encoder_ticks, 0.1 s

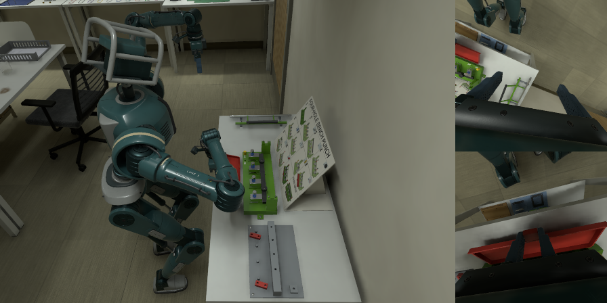R joints 77 35 -93 131 -110 91 -72, 315 -95 49, 10 -2 -100, 21 98 1, 27. L joints 3 123 27 115 133 -99 36, 304 321 356, 0 0 -100, 0 100 0, 110. Torso joints 331. Base. Camera 217 -1004 1007, 11 73 -67, 98 -19 -4
2922,2450,993,3539,793,3080,1229,27,2085,3452,2354,3361,3566,926,2459,110,331,0,0,2048

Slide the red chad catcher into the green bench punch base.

2922,2455,993,3536,792,3078,1222,19,2085,3452,2354,3361,3566,926,2459,110,331,0,0,2048
